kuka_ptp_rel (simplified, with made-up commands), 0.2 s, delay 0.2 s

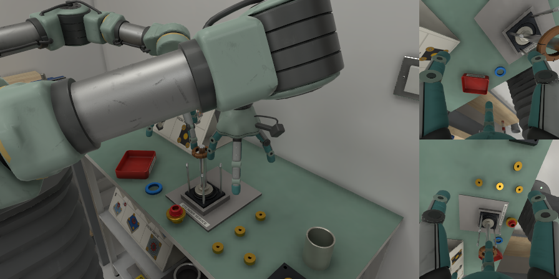R joints 108 34 -119 98 -103 85 57, 520 -204 164, 0 -4 -100, -92 40 -2, 142, tips 0 -82 147, 71 41 147, -71 40 146. L joints 95 12 -100 83 -116 101 -63, 531 20 164, 0 4 -100, -22 -98 -4, 142, tips 0 82 147, 71 -41 146, -71 -41 147. Torso joints 385. Base. Camera 81 -571 566, 60 63 -50, 71 -70 -3

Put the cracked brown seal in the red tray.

R: PTP_REL {A1 -0.39, A2 -2.54, A3 1.20, A4 0.50, A5 -0.01, A6 0.27, A7 3.61}
L: PTP_REL {A1 0.52, A2 3.47, A3 -0.31, A4 3.00, A5 0.12, A6 -0.15, A7 -0.46}
